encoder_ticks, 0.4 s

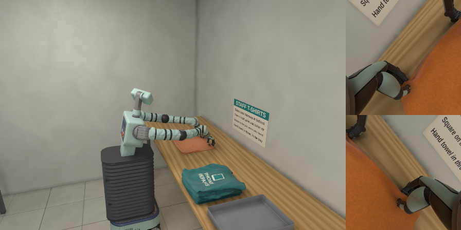R joints 90 23 -67 40 77 -66 56, 742 -85 11, -5 0 -100, 100 5 -5, 5, tips 14 35 101, 17 51 103, 3 55 104. L joints 85 24 -53 41 69 -69 51, 747 113 11, -5 0 -100, -100 6 5, 9, tips 13 -32 101, 18 -52 103, 3 -56 104. Torso joints 164. Base. Camera -163 -1874 960, 28 91 -31, 96 -30 -1
3078,2314,1282,2499,2925,1302,2687,5,14,35,101,17,51,103,3,55,104,3019,2324,1444,2511,2830,1259,2627,9,13,-32,101,18,-52,103,3,-56,104,164,0,0,2048

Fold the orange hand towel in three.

3076,2314,1281,2498,2923,1305,2686,6,13,32,102,18,50,103,3,52,104,3016,2325,1443,2514,2828,1262,2628,9,13,-30,103,18,-51,105,3,-54,104,164,0,0,2048
